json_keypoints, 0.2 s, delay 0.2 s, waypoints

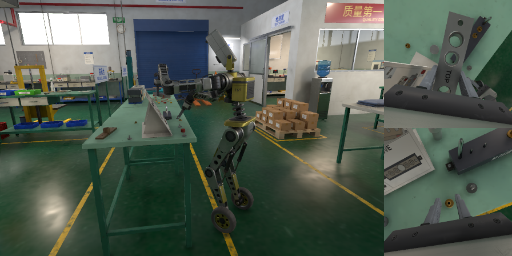R 415 145 44, 45 30 -84, 55 -84 0, 34. L 534 228 220, 23 -10 -97, -41 -91 0, 50. Base. Camera -716 1531 424, 57 -78 -26, -81 -58 -2
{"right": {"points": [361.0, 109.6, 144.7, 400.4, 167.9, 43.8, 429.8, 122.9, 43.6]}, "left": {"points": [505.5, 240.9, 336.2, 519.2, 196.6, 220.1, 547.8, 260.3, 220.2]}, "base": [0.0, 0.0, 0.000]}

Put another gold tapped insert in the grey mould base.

{"right": {"points": [359.4, 110.3, 144.7, 398.7, 168.8, 43.9, 428.1, 123.8, 43.6]}, "left": {"points": [503.9, 240.7, 342.6, 520.6, 201.7, 226.6, 544.5, 254.6, 226.8]}, "base": [0.3, 0.0, 0.000]}
